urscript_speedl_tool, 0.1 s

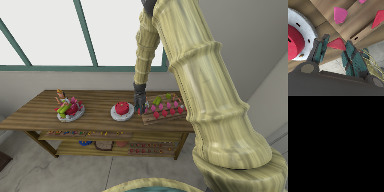R -32 594 583, -2 100 -3, 71 -1 -71, 45. Base. Head -19 38. Camera 701, 0 61 79, 100 0 0

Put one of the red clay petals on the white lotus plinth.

speedl(in_tool([-0.036, -0.058, -0.006, 0.03, -0.01, 1.16]), a=5)
rq_move(176)
set_base([0.000, 0.000, 0.00])
set_head([0.00, 0.00])
